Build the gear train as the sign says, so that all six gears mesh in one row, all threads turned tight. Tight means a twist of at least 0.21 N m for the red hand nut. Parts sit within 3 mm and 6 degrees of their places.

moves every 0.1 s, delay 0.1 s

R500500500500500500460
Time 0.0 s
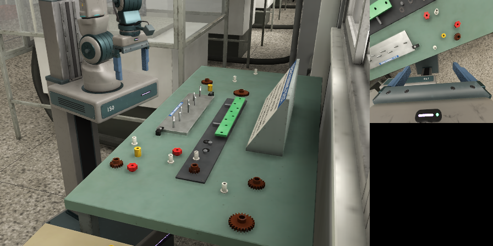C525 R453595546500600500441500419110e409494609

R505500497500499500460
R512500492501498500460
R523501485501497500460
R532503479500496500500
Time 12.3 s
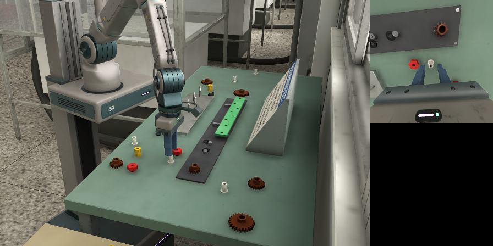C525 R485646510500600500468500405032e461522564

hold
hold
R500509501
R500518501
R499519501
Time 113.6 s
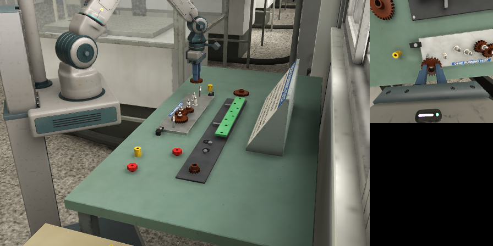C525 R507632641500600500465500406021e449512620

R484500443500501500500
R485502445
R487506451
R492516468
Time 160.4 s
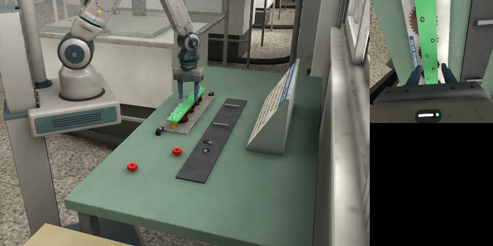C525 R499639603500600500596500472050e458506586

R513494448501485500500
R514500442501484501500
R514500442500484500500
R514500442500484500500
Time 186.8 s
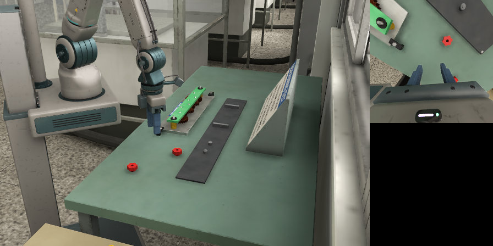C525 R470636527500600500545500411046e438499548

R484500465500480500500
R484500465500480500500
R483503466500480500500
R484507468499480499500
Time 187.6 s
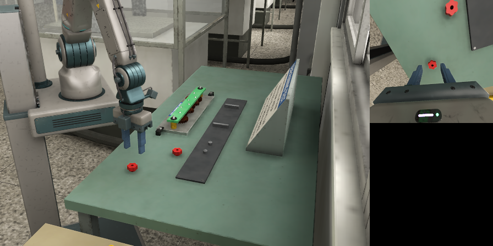C525 R457641501500600501586501448046e428504528

R498514497499493500500
R499510499
R500505500
hold
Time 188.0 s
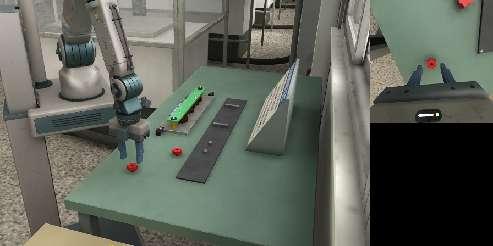C525 R456647498500600500591500459046e429508523

hold
hold
R500500500
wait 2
R500509500500498500500
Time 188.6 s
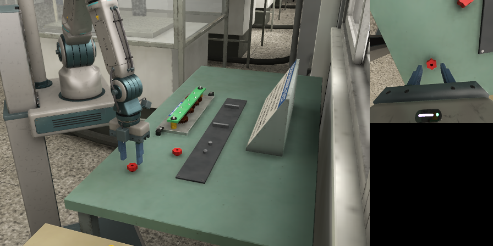C525 R456647498500600500591500458046e430508523

R500518499500497500500
R501519499
R501513500500499500500
hold
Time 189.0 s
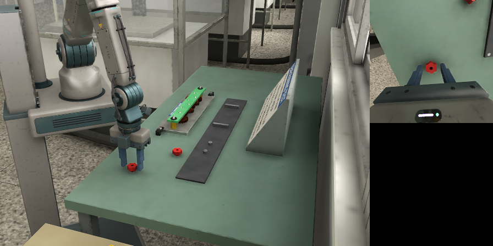C525 R456653498500600500592500461046e433512520

hold
R500500499
R500500500500500500460
R500500500500500500460
R500500500500500500460
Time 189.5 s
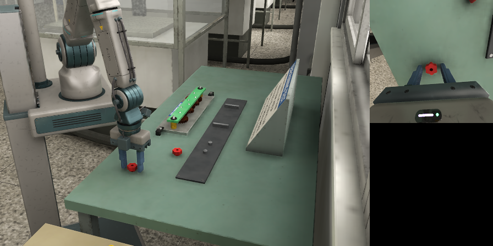C525 R456654498500600500592500461045e434513519

R500500500500500500490
R500500500500500500490
R500500500500500500490
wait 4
R500492500500499500500
R500483501500496500500
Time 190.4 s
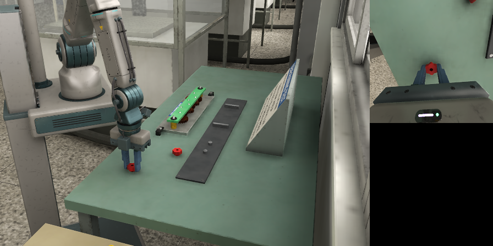C525 R456654498500600500592500461027e434513519

R502474505500492500500
R505470512500487500500
R509468520500484500500
R512470527501482500500
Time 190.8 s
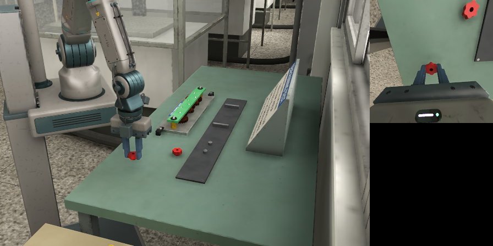C525 R457643501500600499597500474027e428507524

R515475533501481500500
R517480536501481500500
R519485538500481500500
R519489539500481500500
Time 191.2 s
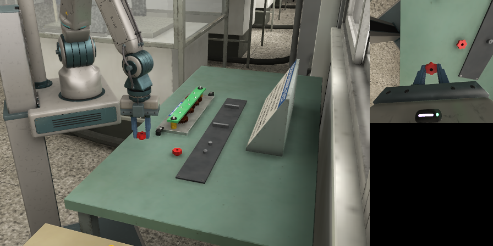C525 R464634514500600500600500500027e425500535

R519494540500481500500
R520498541501481500500
R520500541501481500500
R519500541501481500500
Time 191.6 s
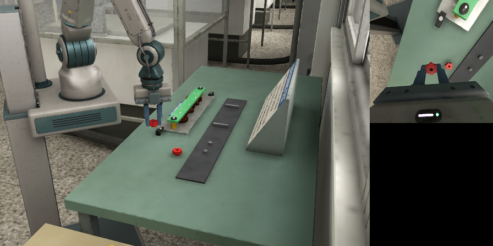C525 R472631531500600500596500527027e428497542

R519500541500481499500
R518500541500481499500
R517500542500481500500
R516500541501481500500
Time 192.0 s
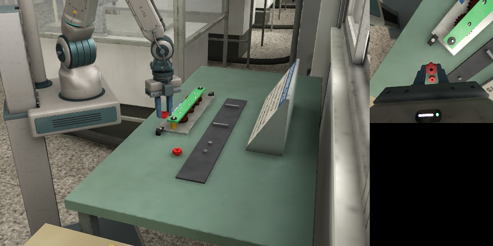C525 R479631548500600500586500552027e433497547

R514501540501482500500
R512504537500483500500
R508510528500487500500
R505515517500491500500
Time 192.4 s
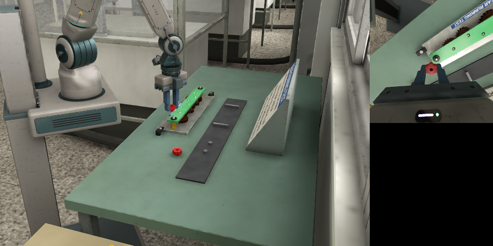C525 R485632563500600500570501571027e440498551

R502515506
R501511501
R500505500
hold
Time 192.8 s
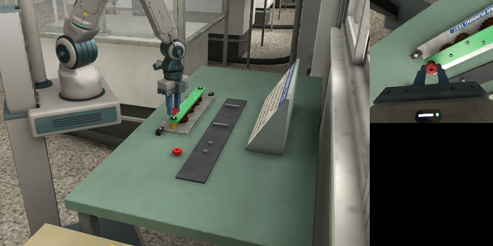C525 R485638566500600500566500575027e446502552

hold
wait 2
R500501500
R500503500
R500505500
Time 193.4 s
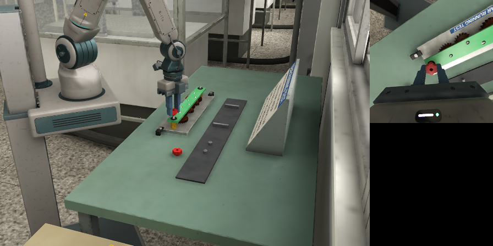C525 R485638566500600500566500575027e447502552

R500506500
R500506500500510500500
R500504500500529500500
R500502500500543500500
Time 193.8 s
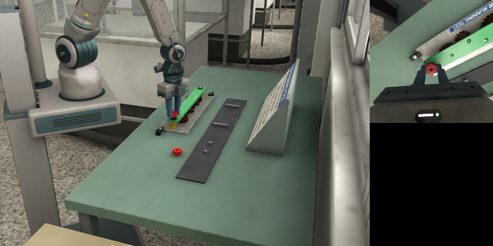C525 R485640566500600500573500568027e449503552

R500502500499549500500
R500502500499550500500
R500501500499551500500
R500501500499551500500
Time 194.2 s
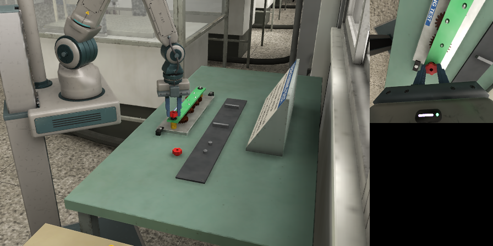C525 R485640566500600500600500508027e450502558

R500501500499551500500
R500501500500550500500
R500501500500550501500
R500501500500551501500
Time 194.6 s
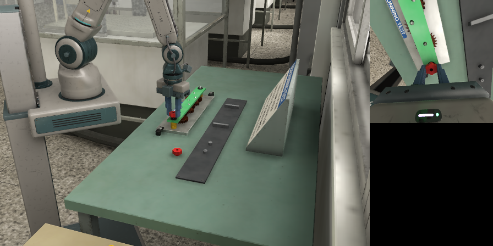C525 R485640566501600500581500442027e450501565

R500502500499551501500
R500501500499550501500
R500501500500550500500
R500502500500551500500
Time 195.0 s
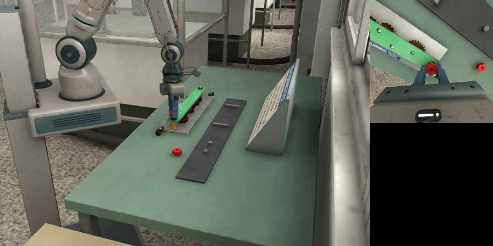C525 R485640566500600500525500403027e451501571

R500502500500551500500
R500501500500550500500
R500501499500550500500
R500502499500551500500
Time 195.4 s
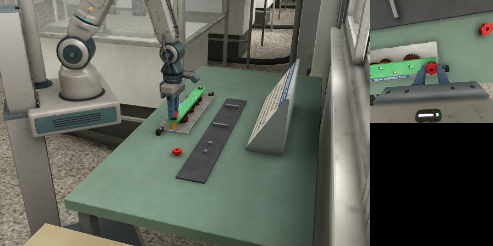C525 R485640566500600500456500410027e452501576

R500502499499551501500
R500501499499550501500
R500501499500550500500
R500501499500550500500
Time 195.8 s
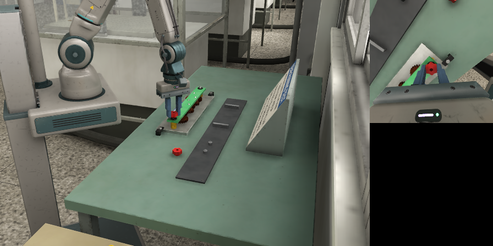C525 R485640566500600500408500460027e453502583

R500502499499550500500
R500502499499550500500
R500501499499550500500
R500501499499551500500
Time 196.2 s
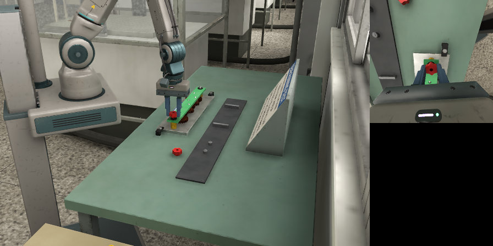C525 R485640566500600500404500528027e454503589

R500501499499551500500
R500502499499550500500
R500502499499549500500
R500501499500538500500
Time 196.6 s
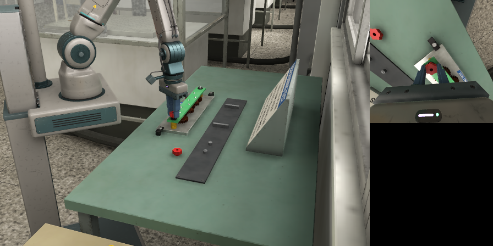C525 R485641566500600500445500584027e454506597

R500501499500519500500
hold
hold
R500500500500500500500
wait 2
